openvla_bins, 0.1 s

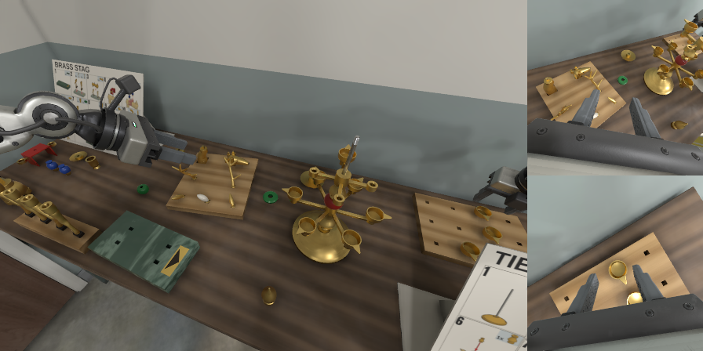R 602 73 565, 22 45 87, 79 44 -43, 56. L -170 -52 464, 65 17 74, 53 60 -60, 50. Base. Head 8 45. Camera 529, 0 -71 -71

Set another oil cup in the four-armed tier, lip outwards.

129 128 128 128 129 128 131 128 128 128 128 128 128 115 128 128 128 128 128
